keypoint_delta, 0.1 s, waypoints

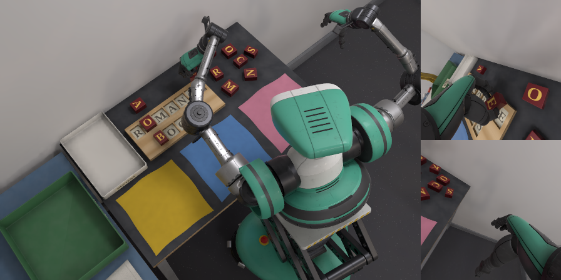R 407 1341 1077, 0 100 0, -47 0 88, 96, tips 15 -12 123, 21 106 124, 4 106 125, -13 107 122, -28 104 102. L -123 1435 987, 3 99 -10, 97 0 23, 25, tips 15 -25 124, 24 -65 125, 7 -64 126, -10 -43 56, -22 -42 51. Base. Camera 1520, -3 90 44, 100 4 0

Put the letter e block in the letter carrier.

R500500500 L508503487490500506522500501t501482495i499509497m500510496r500500500l501501501 B500500500
